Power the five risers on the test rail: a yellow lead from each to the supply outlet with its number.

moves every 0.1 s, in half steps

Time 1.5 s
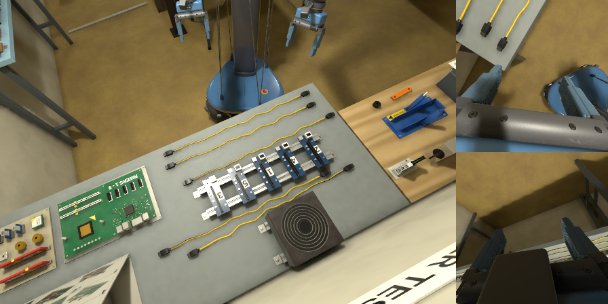C566 R458665447503593464599502514094e455630545 L559665425484593466427512567094e562633522

hold
B501499501
B504497503
B509493507
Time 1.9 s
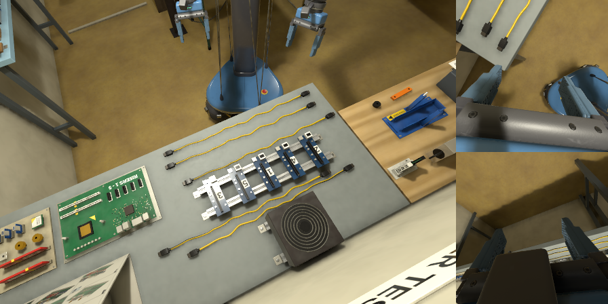C566 R458665446503593464599502515094e454630544 L559665425484593466426512567094e562633521

B514490510
B518487513
B522484517
B525481520
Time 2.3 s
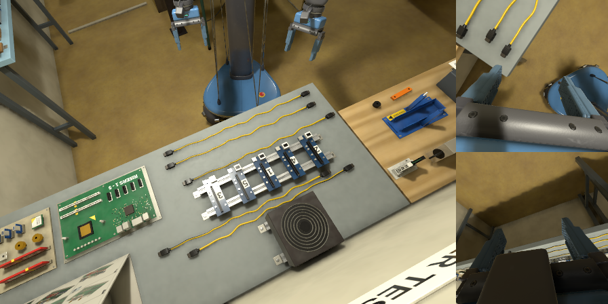C566 R455665435505593465598502520094e448630535 L557665419486593466423512563094e557633516

B529479522
B532477524
B535476526
B537474528
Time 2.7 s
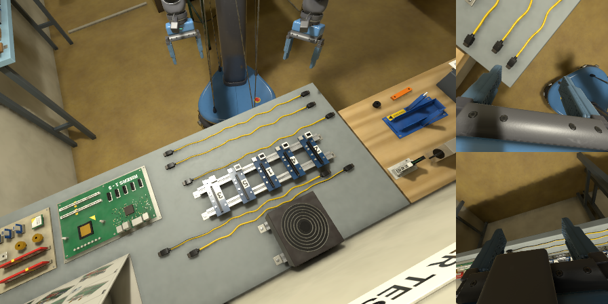C566 R452665417508593465596502527094e438630517 L555665409488593464419512557094e548633506

B539472530
B541471531
B542470532
B543470533
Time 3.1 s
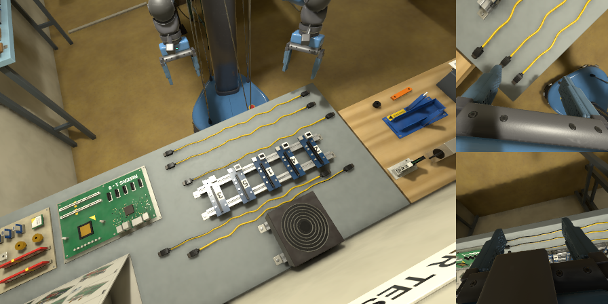C566 R451665394511593466593502536094e427630492 L554665395492593464413512549094e537633492

B543470533
B543470532
B542470532
B541471531
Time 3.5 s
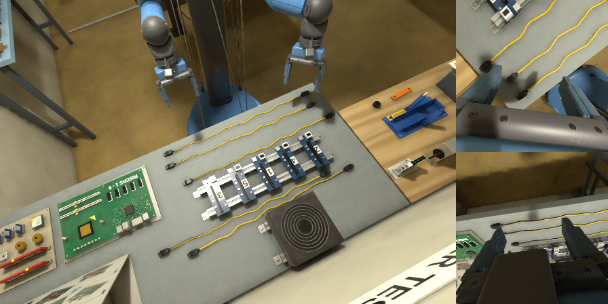C566 R452666370515593468589502546094e418630465 L554665382496593463409512540094e528633476

B539473530
B537474528
B534475526
B531477524
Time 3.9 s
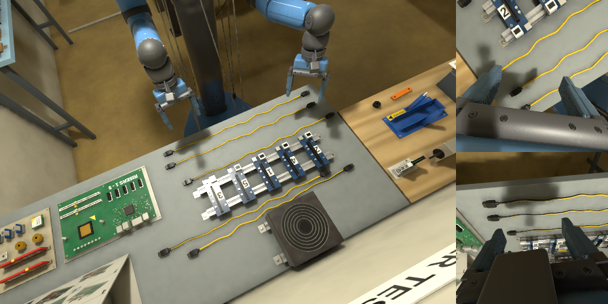C566 R455666350517593469585502553094e413630441 L556666370499593463406512532094e521633462

B528480522
B525482519
B521484516
B517487513
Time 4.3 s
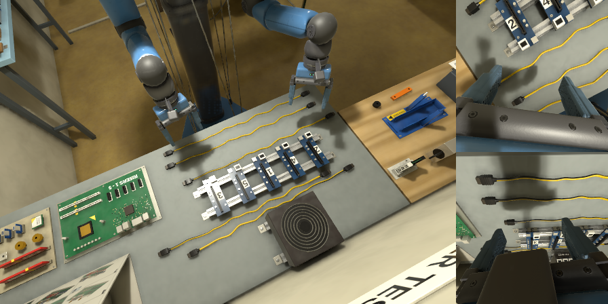C566 R457666336519593470582502558094e410630424 L557666363501593463404512526094e517633452

B513491510
B509494507
hold
hold
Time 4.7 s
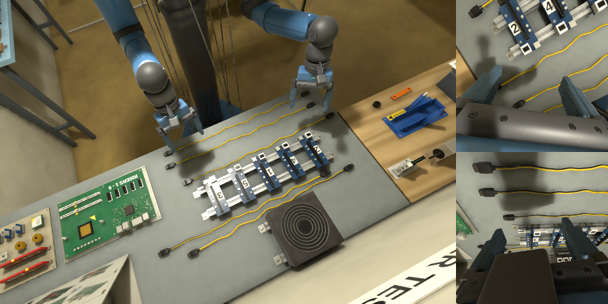C566 R458666332520593470581502559094e410630418 L558666361502593463404512525094e516633448

hold
hold
hold
hold
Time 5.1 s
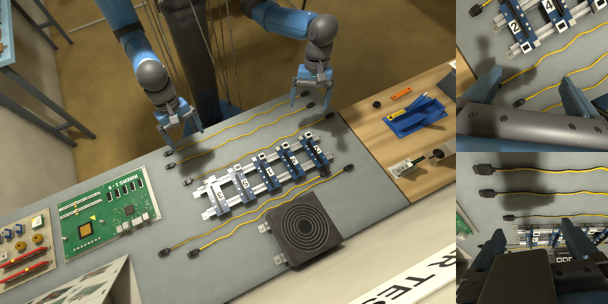C566 R458665333520593470581502559094e410630419 L558665361502593463404512525094e516633448

hold
hold
hold
R500500500500498500460 L500500502500502500460
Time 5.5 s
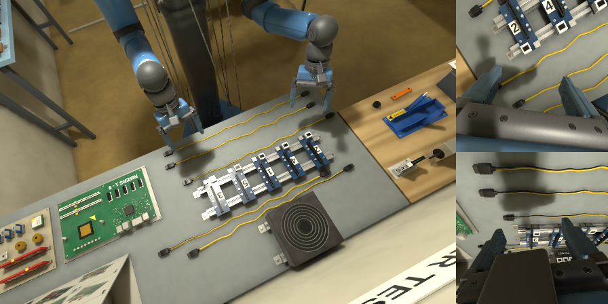C566 R458666333520593470580502559094e410630418 L558665361502593463404512525094e516633448

R501502494498492504460 L504502496502508496460
R501508486497482510460 L509504491505518490460
R503514472494466519500 L516510484508534483460
R504518458491452527460 L523516476510550477460
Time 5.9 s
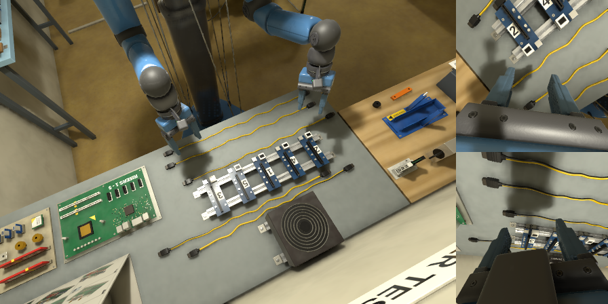C566 R459668329515594470566513574068e412631415 L560667359504594467412519544054e518633445

R505522452493442531460 L527516471515560475472
R503522450492436533466 L527514469517564474500
R503518450494434536500 L527512471517568474500
R505514450494434536500 L527510471517568474500
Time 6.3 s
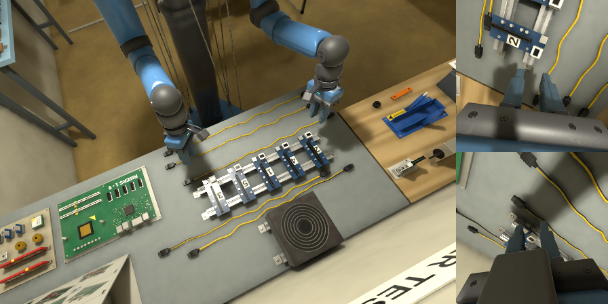C566 R460673317505595471518528594027e418633404 L567671352508597476450525583027e523633435

R505510450496432534500 L525508471519568476500
R505508450498432534500 L523506468520568478500
R507506450500434534500 L523502468520568480500
R507502450502434536500 L523500470522570480500
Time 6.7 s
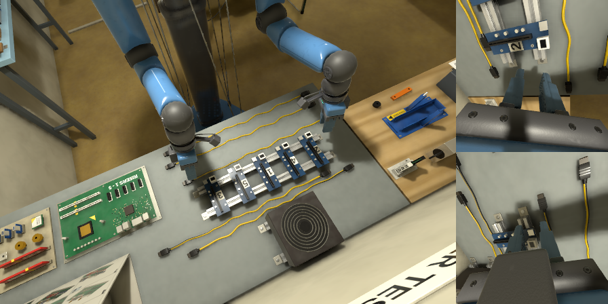C566 R461674306495595470462526589027e424633393 L572672345514598485503515599027e528630425

R507500450504432537500 L523498470522570482500
R507498452506432535500 L521496468524568484500
R507494452508434535500 L519492470526568485500
R507492452508434535500 L519490470526570487500
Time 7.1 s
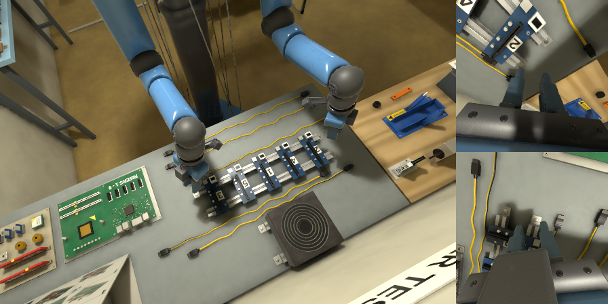C566 R463674295484594470419505558027e431631382 L577671338520598495554493584027e532627414

R507490454510434535500 L517488470525570489500
R507486454514434536500 L517486470527570489500
R507484456516434536500 L515484469529568489500
R507484456516434536500 L515480471529568491500
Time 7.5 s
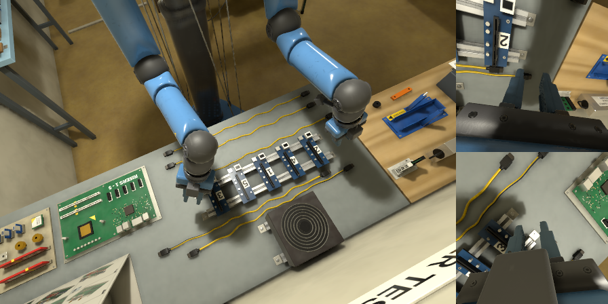C566 R464671285474592469403476510027e437627372 L581668331527596503587474541027e535622404

R509482457518436536500 L515478471531568493500
R508480459520436536500 L513476471533568495500
R508478461522436537500 L511474471535566496500
R508478461522436537500 L511472473535566496500
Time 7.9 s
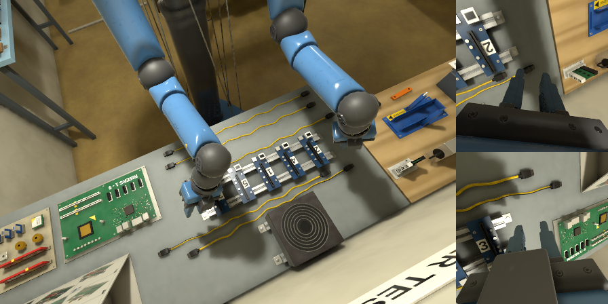C566 R466667275464588468422453459027e444622362 L584662324535593511593467485027e536616394

R508476461524438537500 L509470473534566498500
R508476461526438537500 L507468473536566500500
R508474463528438535500 L507466473538564502500
R508472465530440537500 L507464475538562502500
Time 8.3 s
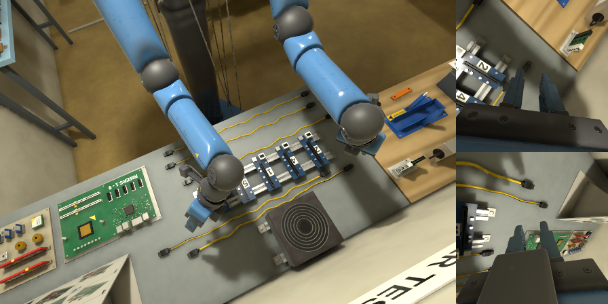C566 R468661267455583467466450421027e450615354 L586655318541589518573480435027e537608385

R508472465532440538500 L505464476538560502500
R510472467534442538500 L504466480534552502500
R507470469534442538500 L502476484524538501500
R507468471534444538500 L501486490516524502500
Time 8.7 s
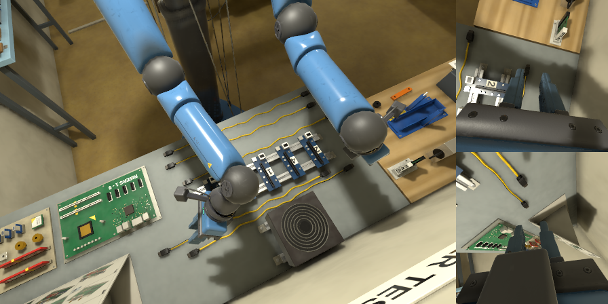C566 R470655259446577466518471406027e456607346 L586649314547585522545498411027e537602378

R507470473534448536500 L500492496508512501500
R507472477531454531500
R504480482524466523500
R503486490514480516500 L500498502
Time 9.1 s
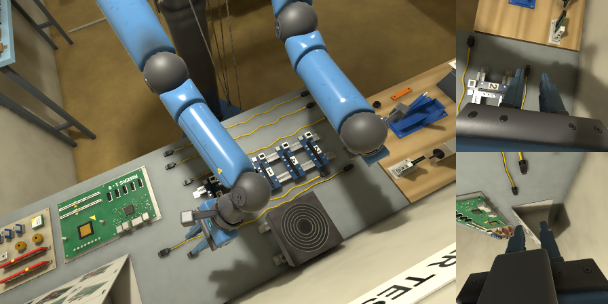C566 R471650254441572464550498413027e460600341 L586648314548585523542500409027e537601378

R500492496507490507500
hold
hold
hold
R500500500
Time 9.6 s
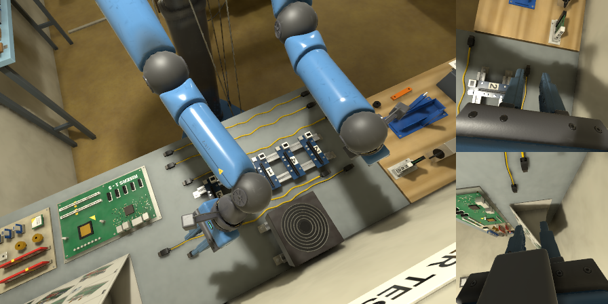C566 R471649254441572464552500415027e461599340 L586648314548585523543500410027e537601378

R500508500e500506500 L500508500e500506500
R500518500e500520500 L500520500e500520500
R500532500e500534500 L500532500e500534500
R500544500e500540500 L500542500e500540500
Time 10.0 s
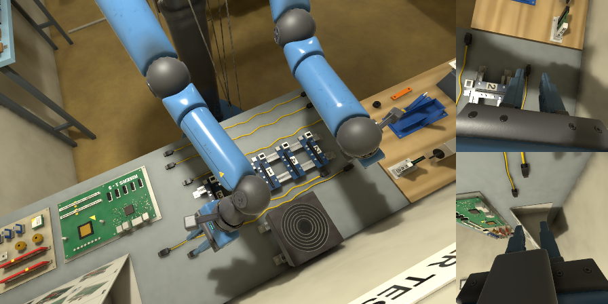C566 R471655254441572464552500415027e461603340 L586654314548585523543500410027e537605378

R500552500e502538500 L500552500e500540500
R500546500e502538500 L500546500e500538500
R500538500e500538500 L500538500e500540500
R500536502e500540500 L500536500e500540500
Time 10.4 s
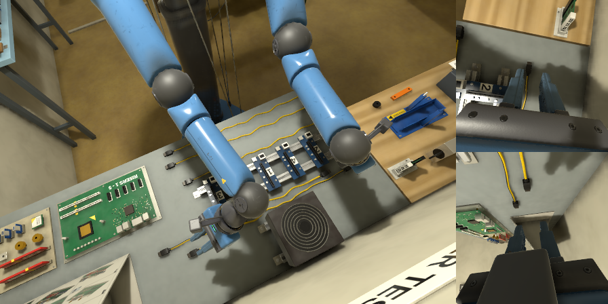C566 R471666254441572464552500415027e461611340 L586664314548585523543500410027e537614378

R500538502e500540500 L500538502e500540500
R500538500e500540500 L500538502e500540500
R500536500e500540500 L500538500e500540500
R500538500e500540500 L500538500e500540500
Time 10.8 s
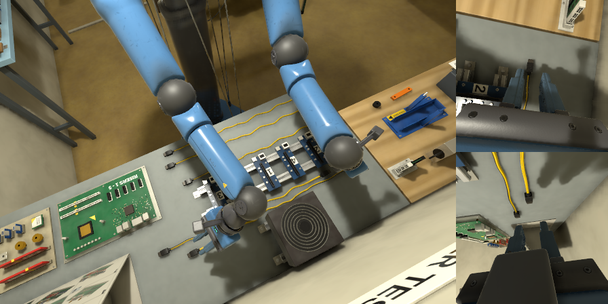C566 R471674254441572464552500415027e461620340 L586673314548585523543500410027e537623378

R500540500e500540500 L500538500e500540500
R500538500e500540500 L500538500e500540500
R500534500e500540500 L500534500e500540500
R500526500e500542502 L500526502e500540500
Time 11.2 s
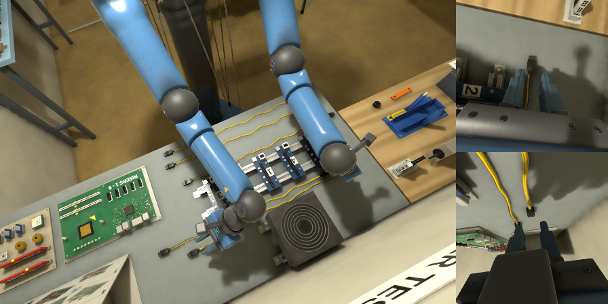C566 R471683254441572464552500415027e461629340 L586681314548585522543500410027e537632378

R500512500e500526502 L500512502e500524500
hold
hold
hold
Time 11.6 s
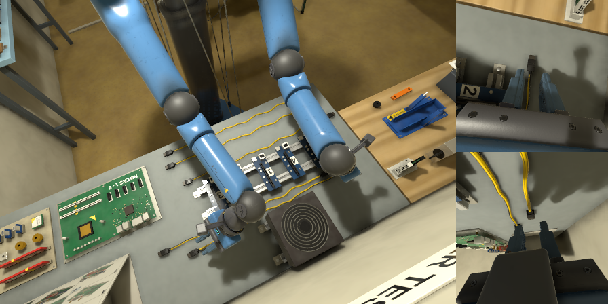C566 R472683254441572464552500415027e461633340 L586682314548585523543500410027e537635378

hold
R494508497500502500500 L504510502500498500500
R487516495500506500500 L510522505500496500500
R479526488500508500500 L515530508500494500500
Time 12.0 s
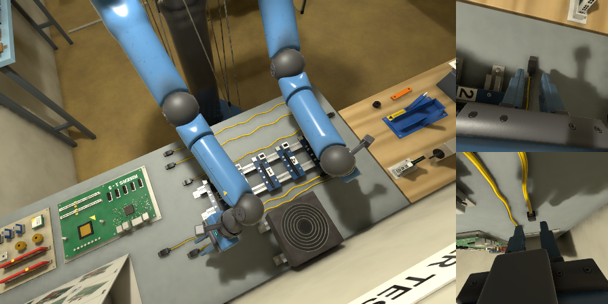C566 R470686253440572466549500413027e461631339 L588685315547585524545500410027e537635378

R473532485498508500500 L519536510500494500500
R473530487498506500500 L519536510
R477524490 L515530508
R485516492 L512520505
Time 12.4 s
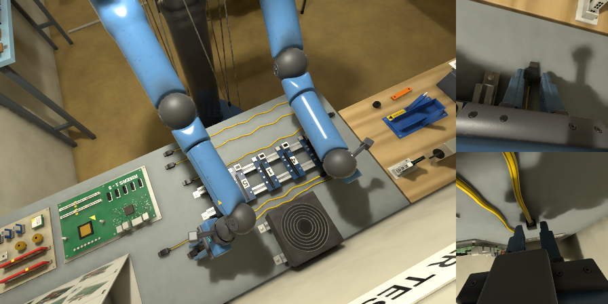C566 R464692250438572468546500411027e460626334 L592693317547585525547500412027e540634378

R490512497 L508512505
R494506497 L504506502
hold
hold
hold
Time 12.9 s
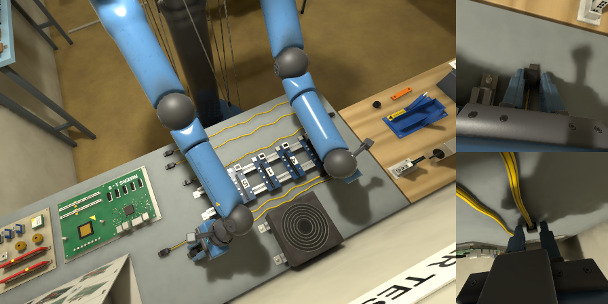C566 R463693249438572467546499411027e460625333 L593694317547585525546500411027e540634378

R500500500500500500473 L500500500500500500473
hold
hold
hold
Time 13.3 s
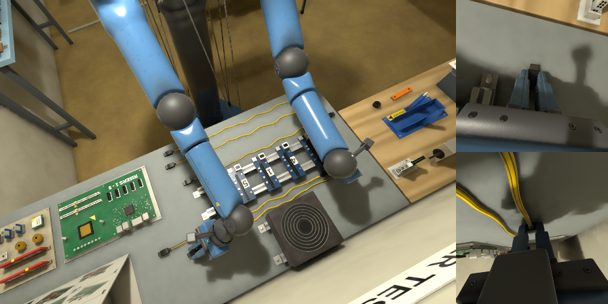C566 R463693249438572467546499411015e460625333 L593694317547585525546500411015e540634378

hold
hold
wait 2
R500488502 L500488502
R501474506 L498474500
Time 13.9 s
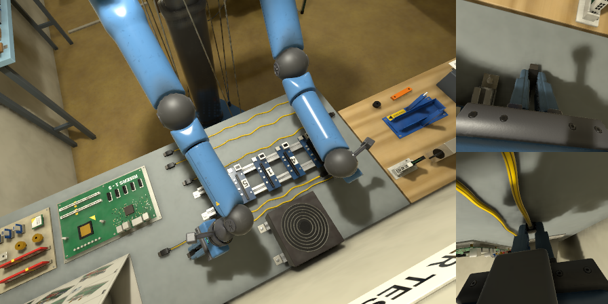C566 R463692250439572467546499411014e460626334 L593692317547585525546500411015e540635378

R501454510 L494454499
R498440516498502498500 L490436497500504502500
R501438524491508489500 L477436493500516504500
R509446533482514482500 L461446488499530506500
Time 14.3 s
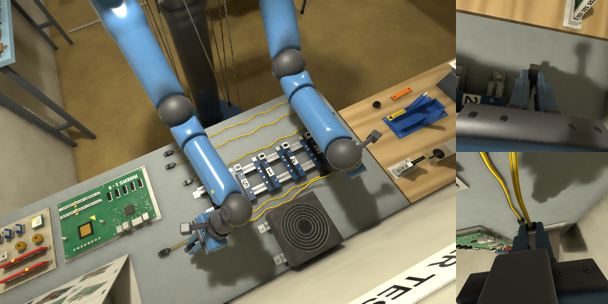C566 R464679254442574466543492410014e456636341 L589680315547586520538500408015e538637379

R514460542475520471500 L446460482501546510500
R517472546468526462500 L434470477501558512500
R521478548466530456500 L426478474499562510500
R521478548469530454500 L424480474499564508500
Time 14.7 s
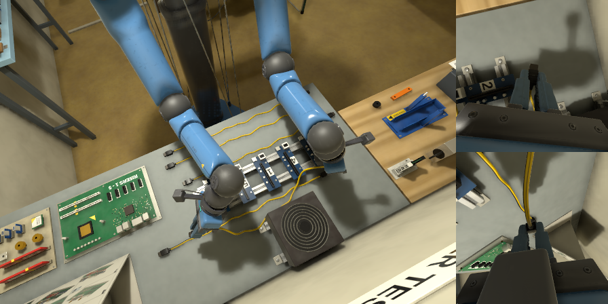C566 R468673264457580458517461410014e451647352 L574673310544590499495502400015e532643385

R521478546471530453500 L424484476497566506500
R523480549473530451500 L422490476498566504500
R523480549475530449500 L420496477496566500500
R523480549479530450500 L422498478494564497500
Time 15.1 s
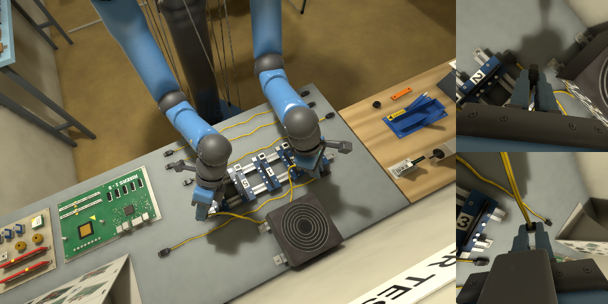C566 R473668275478583448478444420014e446655362 L556671305537590476446499416015e526649391

R523484551481530450500 L428504478492564495500
R525490553484528446500 L438510479493562493500
R524492555486528444500 L460520482493552493500
R524492555490530443500 L478528484493544493500
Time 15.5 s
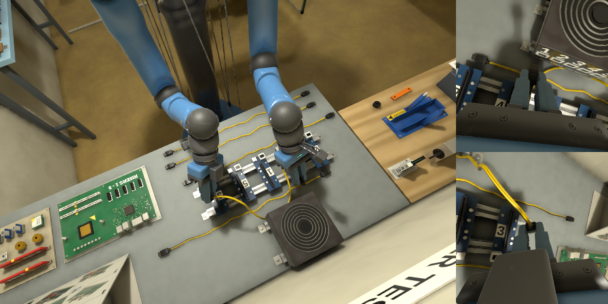C566 R478666287500581441439453436014e439662374 L545674300526586457416499446015e522654398

R526494557492530439500 L491528489494532495500
R528494559494528439500 L499520494496518498500
R524492557498524441500 L502510498498508498500
R521492548502522448500
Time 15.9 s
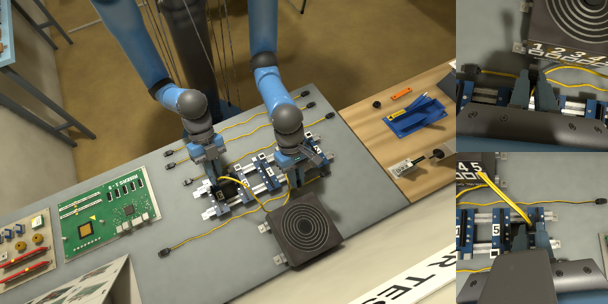C566 R484664300523574436413486452014e430666387 L544678299523585452409500458015e523656402

R516496536502516462500
R510498521501508476500
R503498508499504488500
R502500502
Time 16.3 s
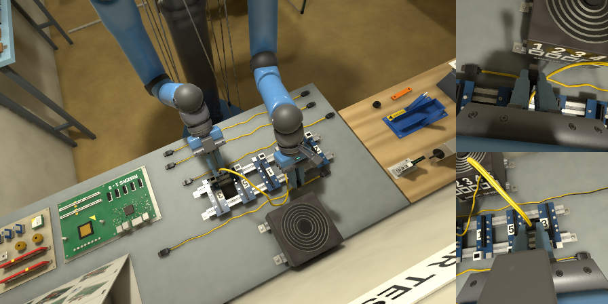C566 R485664304530570435409500458014e425667393 L544678299523585452410500457015e523656402

hold
hold
hold
hold
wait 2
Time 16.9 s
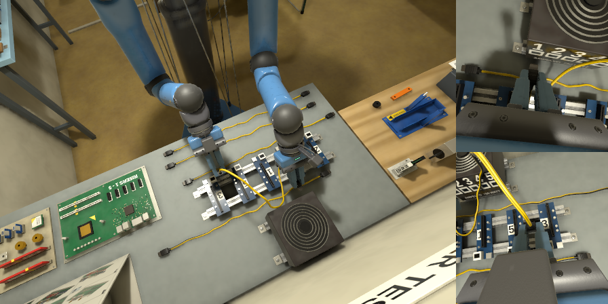C566 R486664304530570435409500458014e425667393 L544678299523585452410500457015e523656402

L501500494
L503500488
L508500483
L508498481
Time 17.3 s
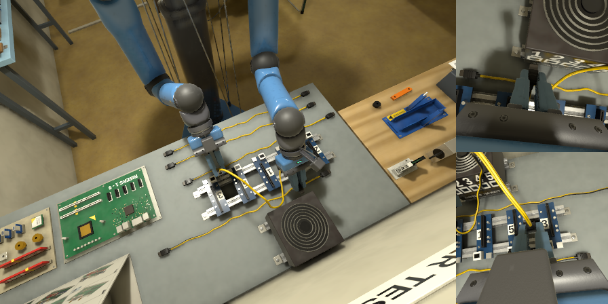C566 R486664304530570435409500458014e425667393 L545678296523585452410500457015e523655400

L508500485
L507500487498500500500
L505500487
L506498485
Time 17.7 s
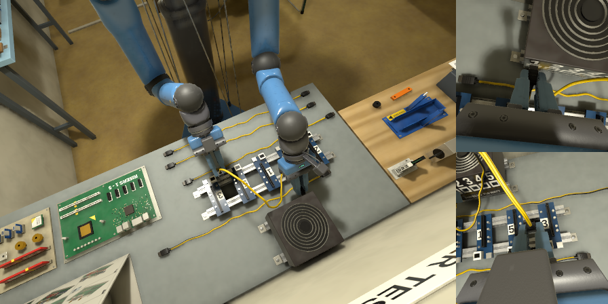C566 R486664304530570435409500458014e425667393 L547678294522585452410500457015e524654397

L508500481496500498500
L513500475494500497500
L513500473
L513500473494500497500
